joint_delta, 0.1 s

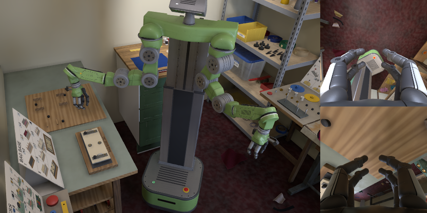R joints 79 -1 73 29 127 143 -132, 173 -619 898, 1 17 -98, -100 4 0, 24, tips 18 -20 147, 18 20 147, -18 20 146, -18 -21 147. L joints 48 -27 80 64 111 159 -150, 326 471 945, 0 0 -100, 85 -52 0, 40, tips 18 28 147, 18 -28 146, -18 -28 146, -18 28 146. Torso joints 727. Base. Camera 1499 196 2031, -78 -17 -60, -25 97 4

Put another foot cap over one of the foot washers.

R501511489497503496502501t500499500i500499500m500499500r500500500 L497491507505497502500501i500500500m500500500r500500500 B498488494
